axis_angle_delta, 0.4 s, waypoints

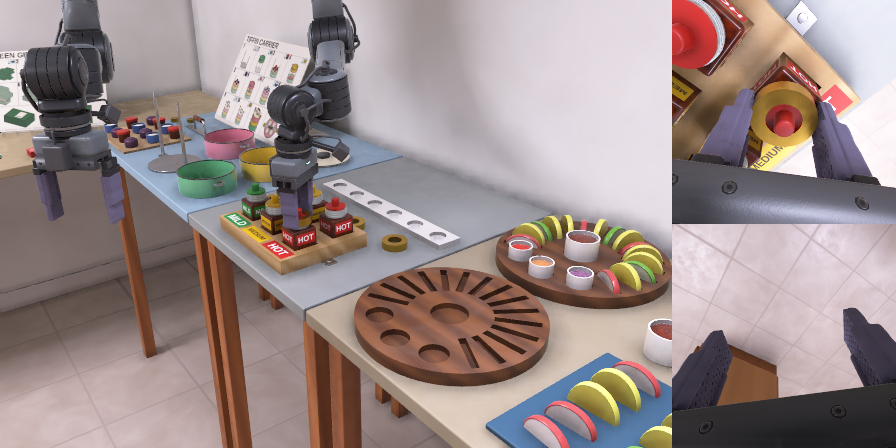R 547 -275 196, 5 0 -100, 50 87 2, 94. L 437 80 86, 0 0 -100, 76 -65 0, 50. Base. Camera 1512 -165 573, -87 26 -42, 30 95 -3

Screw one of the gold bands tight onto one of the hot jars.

right position: 0.0 0.0 0.0
left position: 0.0 0.0 -0.1; rotation: 0.00 0.00 -1.00 49.1; gripper: 3.8
base: 0.0 0.0 0.0
